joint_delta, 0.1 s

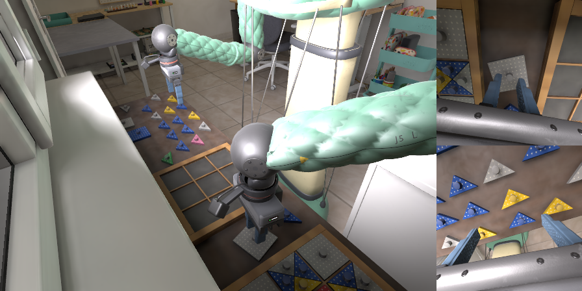R joints -13 9 -17 129 5 -114 20, 429 -151 73, 0 0 -100, 0 -100 0, 110. L joints -7 71 -30 118 54 -69 35, 462 488 42, 0 0 -100, -7 -100 0, 28. Torso joints 853. Base. Camera 636 751 502, -30 -74 -60, -90 42 -7

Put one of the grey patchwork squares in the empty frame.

L500491495491493502497500 B500500500
